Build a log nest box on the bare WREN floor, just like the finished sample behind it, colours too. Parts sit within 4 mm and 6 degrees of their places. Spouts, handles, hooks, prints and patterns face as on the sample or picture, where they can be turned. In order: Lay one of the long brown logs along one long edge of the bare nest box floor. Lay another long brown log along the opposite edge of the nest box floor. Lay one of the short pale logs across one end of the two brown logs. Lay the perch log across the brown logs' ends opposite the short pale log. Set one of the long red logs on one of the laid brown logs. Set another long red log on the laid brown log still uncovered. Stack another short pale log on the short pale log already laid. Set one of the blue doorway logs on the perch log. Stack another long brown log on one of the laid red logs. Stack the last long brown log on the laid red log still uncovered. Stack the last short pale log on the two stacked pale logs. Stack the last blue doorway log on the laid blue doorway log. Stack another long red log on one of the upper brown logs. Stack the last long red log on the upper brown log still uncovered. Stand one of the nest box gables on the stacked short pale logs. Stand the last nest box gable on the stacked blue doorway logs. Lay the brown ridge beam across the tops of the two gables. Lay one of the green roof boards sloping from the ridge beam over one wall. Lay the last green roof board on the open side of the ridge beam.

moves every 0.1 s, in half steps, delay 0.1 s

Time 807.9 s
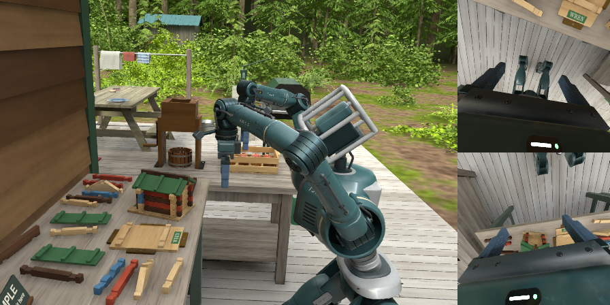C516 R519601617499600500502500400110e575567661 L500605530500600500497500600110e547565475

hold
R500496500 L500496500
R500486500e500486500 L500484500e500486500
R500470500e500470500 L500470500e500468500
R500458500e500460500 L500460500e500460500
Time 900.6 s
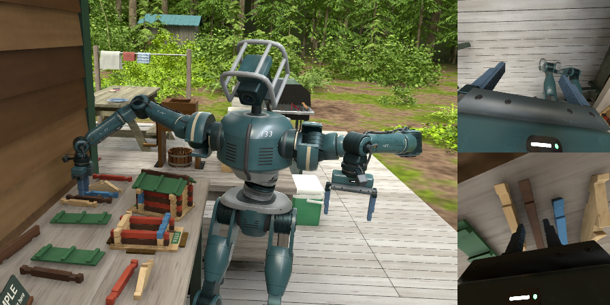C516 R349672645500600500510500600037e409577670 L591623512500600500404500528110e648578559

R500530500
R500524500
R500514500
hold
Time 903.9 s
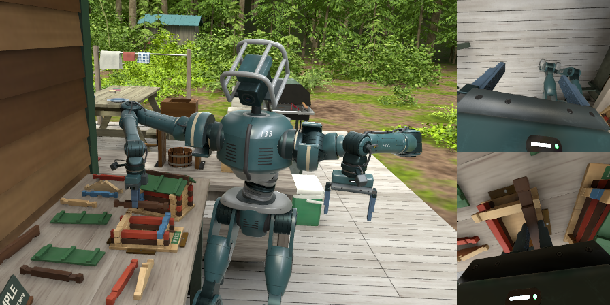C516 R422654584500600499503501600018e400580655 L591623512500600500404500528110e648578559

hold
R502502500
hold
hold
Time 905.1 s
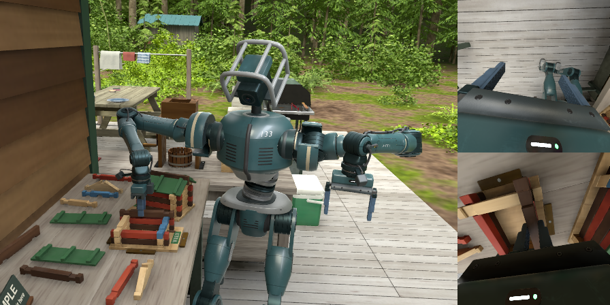C516 R426662583500600499502501600018e398586651 L591623512500600500404500528110e648578559

hold
hold
R502504500500500498500
hold
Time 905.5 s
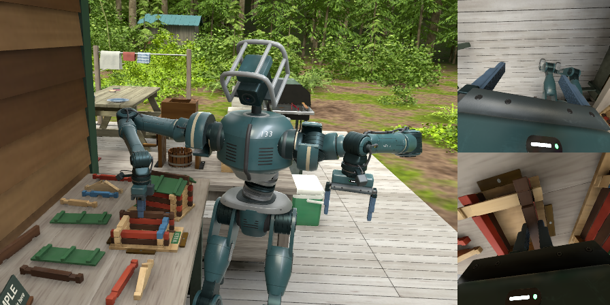C516 R426663582500600498502502600018e398587650 L591623512500600500404500528110e648578559

R502504500500500498519
hold
hold
hold
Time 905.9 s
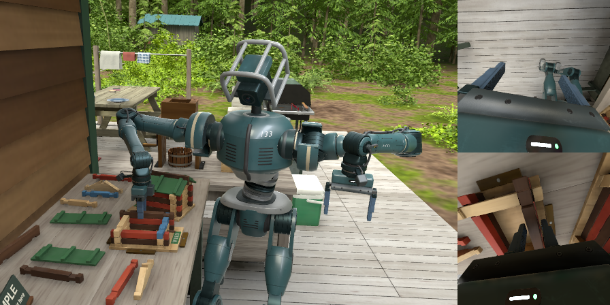C516 R426663582500600498502502600035e398587650 L591623512500600500404500528110e648578559

R498494500
R498470498
R497448494500498500500
R489448479500490500500
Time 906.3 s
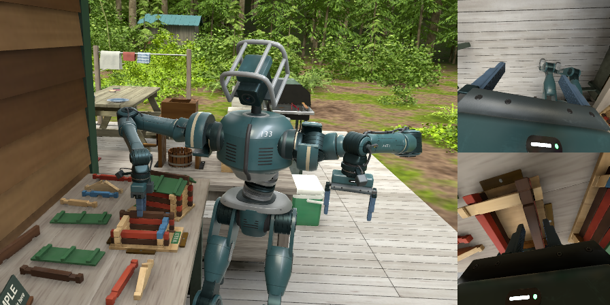C516 R426659582500600498502502600037e398586651 L591623512500600500404500528110e648578559

R481462462502482498500
R477480449501468494500
R475494445501454492500
R475502447501446492500
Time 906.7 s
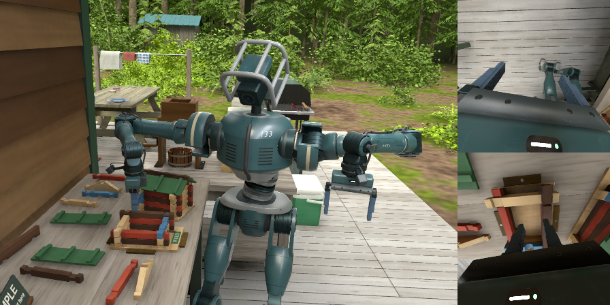C516 R422652573503600499483501598037e396592647 L591623512500600500404500528110e648578559

R476506453503442492500
R478506456503442494500e497542446
R478506458503442494500
R478506458505442493500
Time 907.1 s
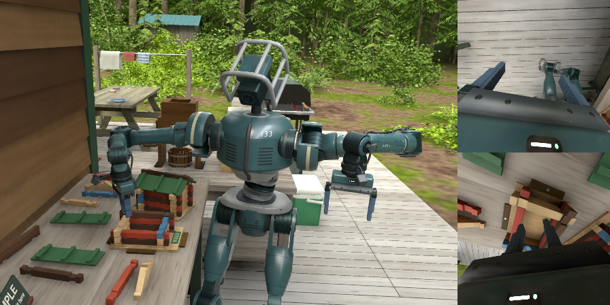C516 R416652563508600504442501582037e395603636 L591623512500600500404500528110e648578559

R479508460505442493500
R478508458505442495500
R477506461507444495500
R476506459507444495500e508504440
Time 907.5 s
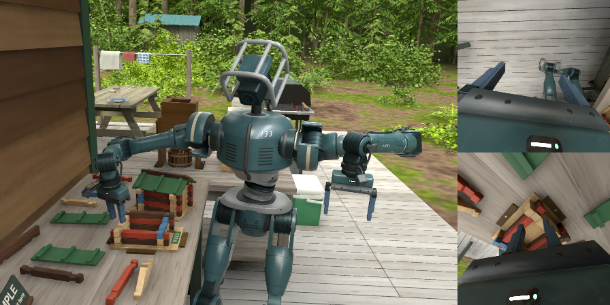C516 R411654553508599513413501549037e396611623 L591623512500600500404500528110e648578559

R475508459506442497500e505482445
R475508459506442499500e505476449
R475510459506442499500e511486444
R474510457506442499500e513484446
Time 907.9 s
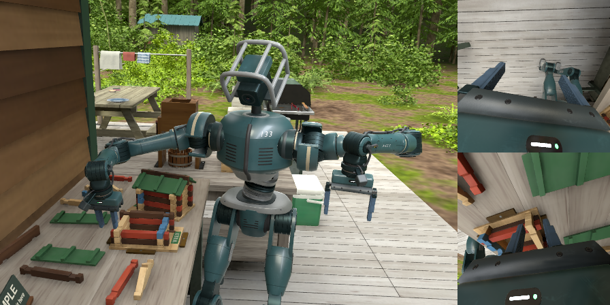C516 R406655544502598521400501507037e398609610 L591623512500600500404500528110e648578559

R474512457506442501500e515486448
R472510457506442501500
R472512457506442501500
R472512457506442503500
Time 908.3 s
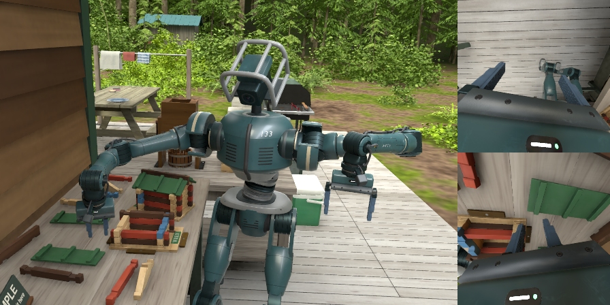C516 R400657534491596526407501463037e401607598 L591623512500600500404500528110e648578559

R474512457507442505500
R472510455505442505500
R472510453503442506500
R472512451503442506500
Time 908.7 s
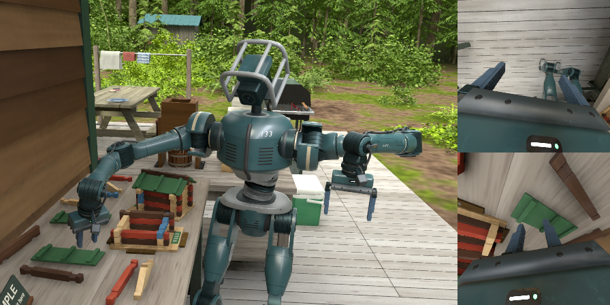C516 R394660524476594523432500427037e406606588 L591623512500600500404500528110e648578559

R471512449503442506500
R469514446503446508500
R466518442501452508500
R469528446501464504500
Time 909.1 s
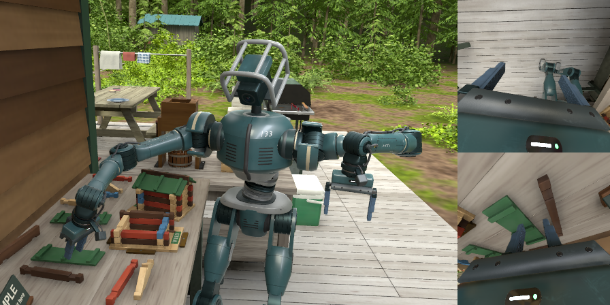C516 R387662512463592513468500405037e410606582 L591623512500600500404500528110e648578559

R474534457500478502500
R487524477500490502500
R497510494
R500502500
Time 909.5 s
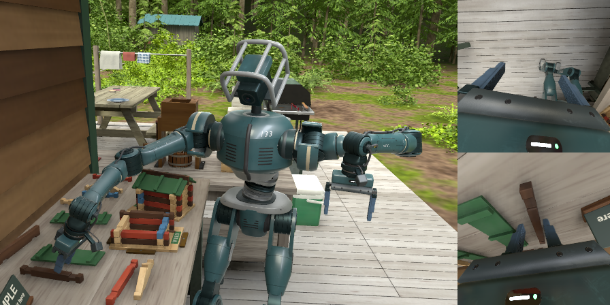C516 R383668504460591508482501402037e417608574 L591623512500600500404500528110e648578559

hold
R498502498
R494508497
R489514495
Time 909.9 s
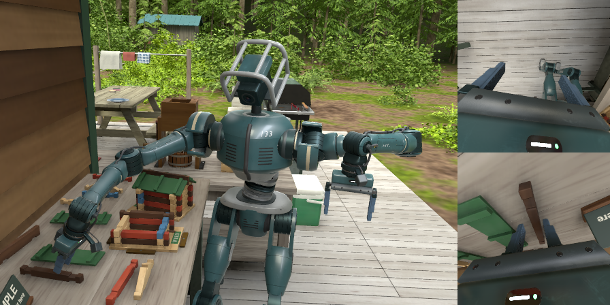C516 R382668504460591508482500402037e417608574 L591623512500600500404500528110e648578559

R488520498
R486522502
R488522504
R490520501
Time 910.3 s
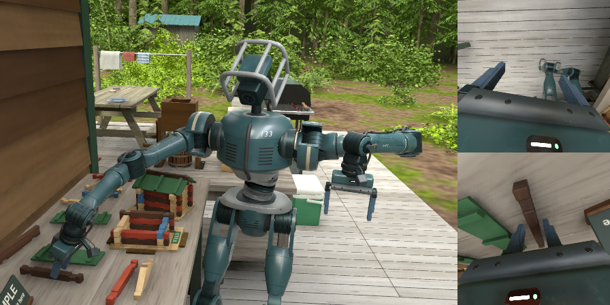C516 R379672504460591508482500402037e420610572 L591623512500600500404500528110e648578559

R494514501
hold
hold
hold
R500500500500498500463
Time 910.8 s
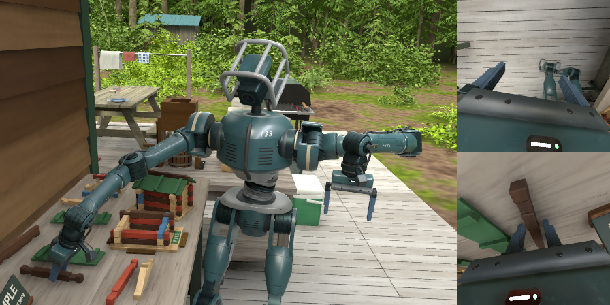C516 R378675504460591508482500402037e421611571 L591623512500600500404500528110e648578559

hold
hold
hold
hold
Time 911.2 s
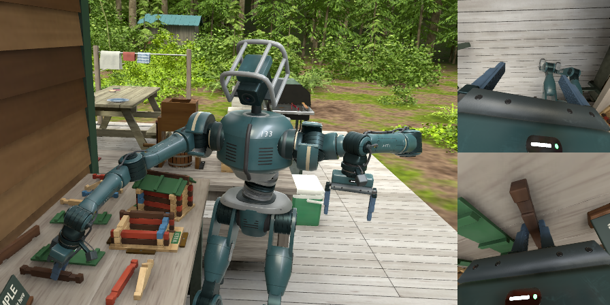C516 R378675504460591507483500402019e421611572 L591623512500600500404500528110e648578559

hold
R506488501
R514466502500502500500
R528454513
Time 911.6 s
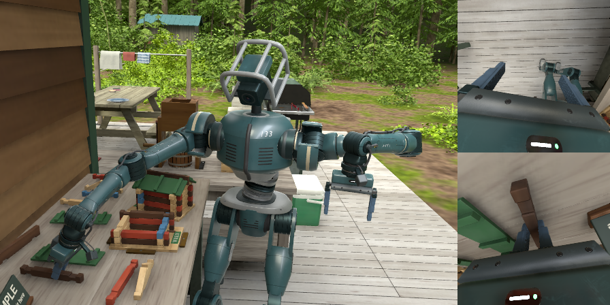C516 R379674504460591507483500402018e420611572 L591623512500600500404500528110e648578559

R544456529500498500500
R554462543500496498500
R566468558500494498500
R575470567500490498500
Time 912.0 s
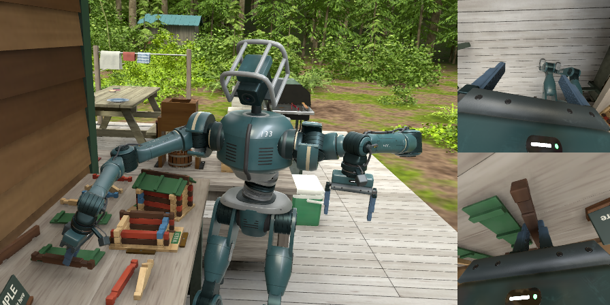C516 R388665510460591506484500401018e410607582 L591623512500600500404500528110e648578559

R580470572500490498500
R580470574500490498500
R582472576502490498500
R582472576502490500500
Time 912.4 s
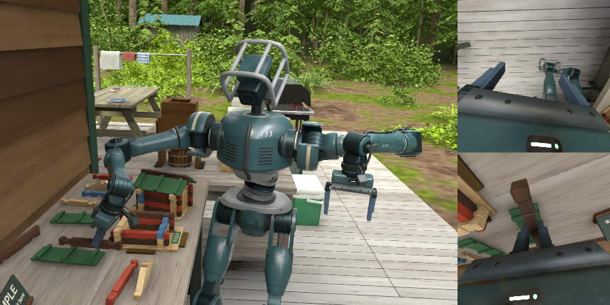C516 R403659524460592502490498400018e401604597 L591623512500600501404500528110e648578559

R582474576500492500500
R582478576500496498500
R580486572502498498500
R573496567e500486498
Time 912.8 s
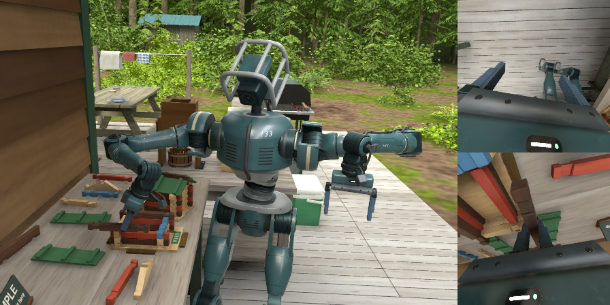C516 R423652543460592498497497400018e398603604 L591623512500600500404500528110e648578559

R557514553
R537524536
R518518518
hold
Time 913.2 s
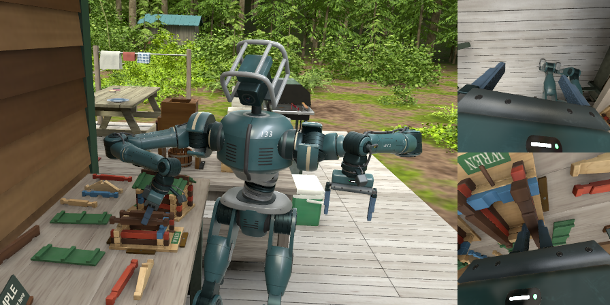C516 R435654555460592499498498400018e398603604 L591623512500600500404500528110e648578559

hold
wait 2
R498502498
R496506499
R496506499
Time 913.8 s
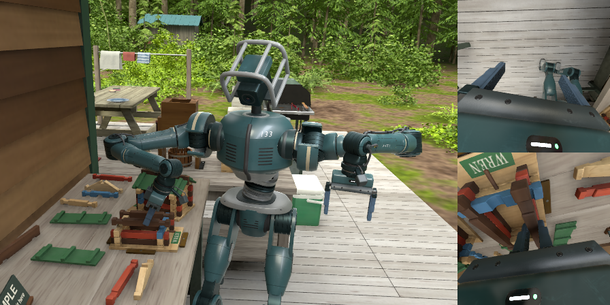C516 R436655555461592499498498400018e398603604 L591623512500600500404500528110e648578559

R496506499500500502500
R496506499
R498506498
R498508498
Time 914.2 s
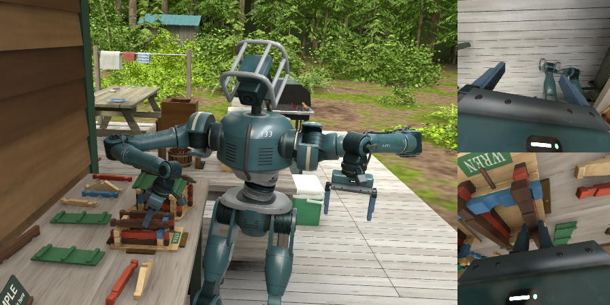C516 R435657555460592499498498400018e398603604 L591623512500600500404500528110e648578559

R500512500
R500512500
R500512500
R500512500
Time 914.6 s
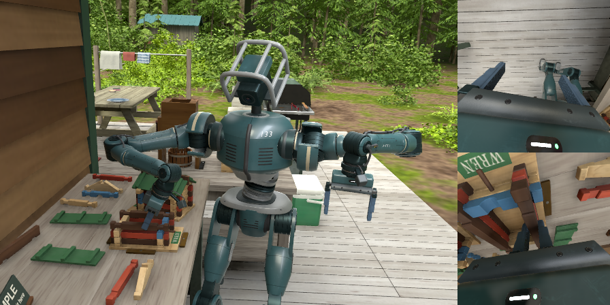C516 R434659555460592499498498400018e398604604 L591623512500600500404500528110e648578559

R502512500
hold
hold
hold
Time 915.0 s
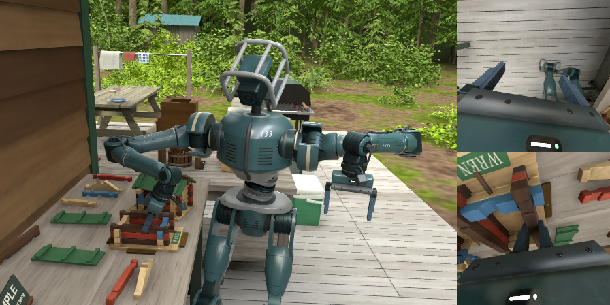C516 R435661555459591499498498400018e399605604 L591623512500600500404500528110e648578559

R500502500500500500519
hold
hold
hold
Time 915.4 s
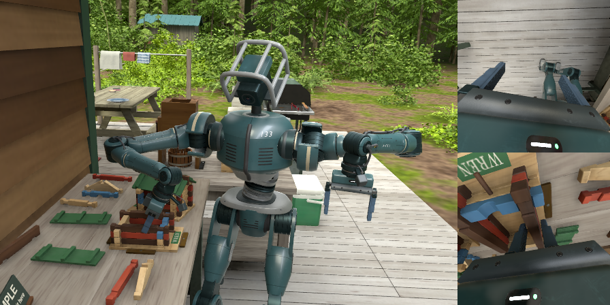C516 R435661555459591499498498400034e399605604 L591623512500600500404500528110e648578559

R500496500
R504474499
R504452501e498472496
R493452509500500498500e492462513
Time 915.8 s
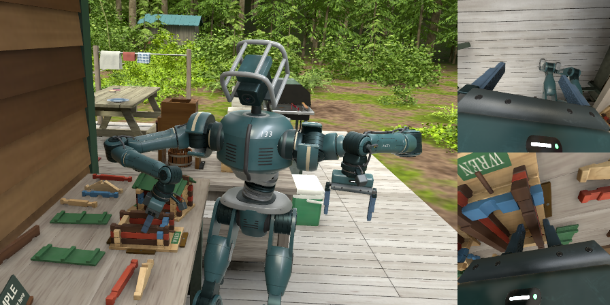C516 R435659555459591499498498400037e399605604 L591623512500600500404500528110e648578559

R472464518e483466541
R443480530499502494500
R421492541501504490500
R408498550500504486500
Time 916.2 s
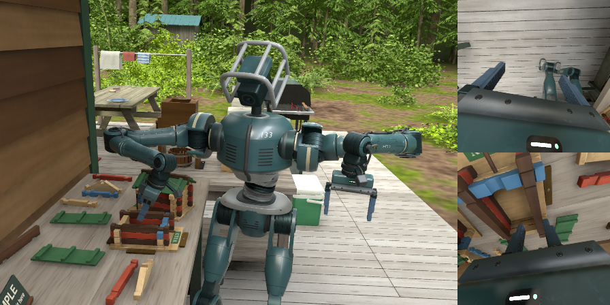C516 R428651559461592499497498400037e395598613 L591623512500600501404500528110e648579559

R403502557500506484500
R403502561500506482500
R405504563498506482500
R408508566498506484500
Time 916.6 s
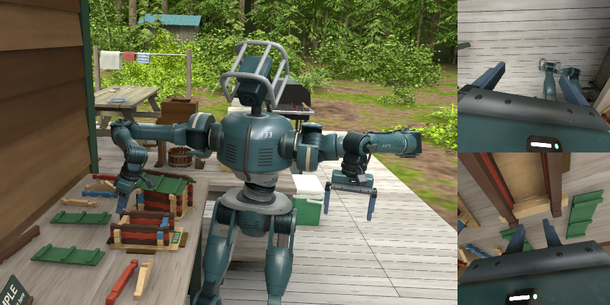C516 R407651571473596501493499400037e395596641 L591623512500600500404500528110e648579559

R410514570500504484500
R415518574500504484500
R417520575498506484500
R421522577498506484500
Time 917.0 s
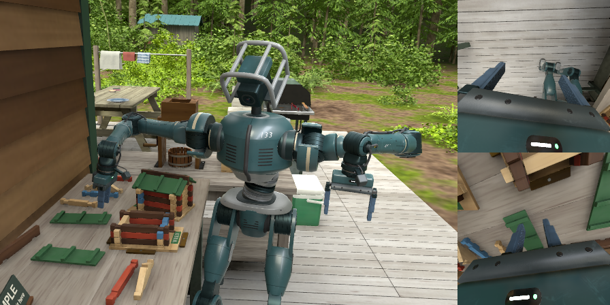C516 R387654586487599501489500401037e401593661 L591623512500600500404500528110e648579559

R424522580498504484500
R424520582498504488500
R426520586499502494500
R429520588500500498500
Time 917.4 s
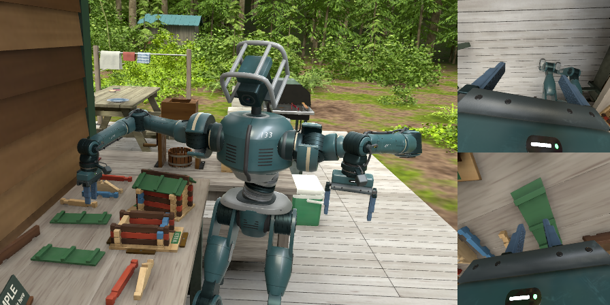C516 R370659603499600500485500401037e406591669 L591623512500600500404500528110e648579559

R431520592
R435520591e508506513
R441522586e505512509
R456530566e500506500
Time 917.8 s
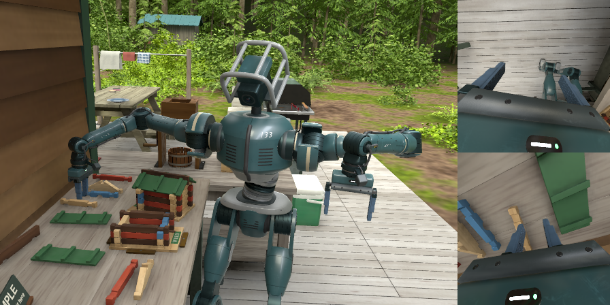C516 R356664621501600500485500401037e409590673 L591623512500600500404500528110e648578559

R471534544
R485520522
R495506507
hold
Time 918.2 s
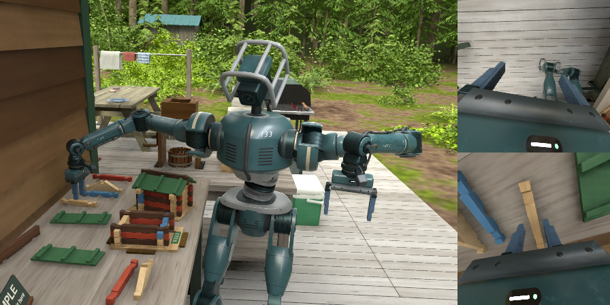C516 R347670634501600500485500401037e408592672 L591623512500600500404500528110e648578559

hold
hold
hold
R502500500
hold
